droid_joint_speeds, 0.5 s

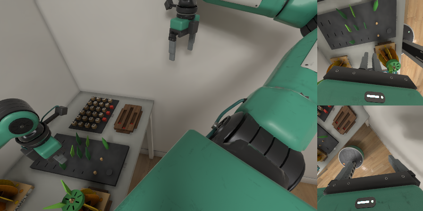R joints 15 111 -1 110 114 -97 19, 410 -527 402, 0 0 -100, 0 -100 0, 110. L joints 80 20 -81 108 83 -98 7, 491 4 193, -1 0 -100, -98 -18 1, 13. Torso joints 688. Base. Camera 110 -62 654, 47 -52 -71, -74 -67 0

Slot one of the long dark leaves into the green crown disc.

[0.00, 0.00, 0.00, 0.00, 0.00, 0.00, 0.00, 0.00, -0.21, -0.30, -0.11, -0.72, -0.28, 0.23, 0.27, 0.88, 0.000, 0.000, 0.000, 0.000]
